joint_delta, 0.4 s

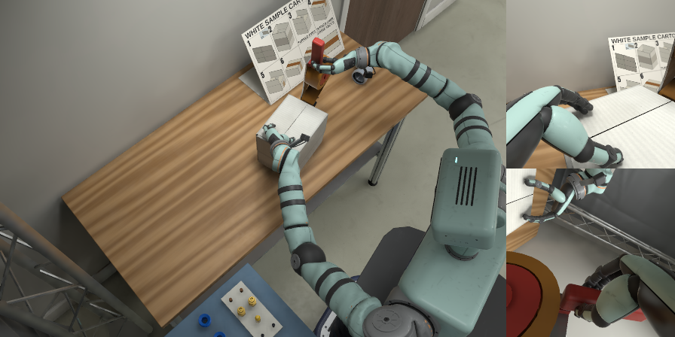R joints 30 66 -2 91 131 -43 -104, 604 -369 359, 96 7 -27, 1 97 26, 17, tips 10 23 104, 18 50 105, 5 55 106. L joints 66 -4 -30 56 40 -53 72, 610 -191 185, 2 -68 -74, -99 7 -9, 66, tips 19 -2 105, 18 -80 105, 6 -82 105. Torso joints 262. Base. Camera 173 512 1419, 31 -38 -87, -81 -58 -4

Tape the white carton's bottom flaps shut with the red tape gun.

R555561424541398511561485t517536481i498484493m499484493 L501498498487503504495503t494504500i500500500m497501501 B500500500
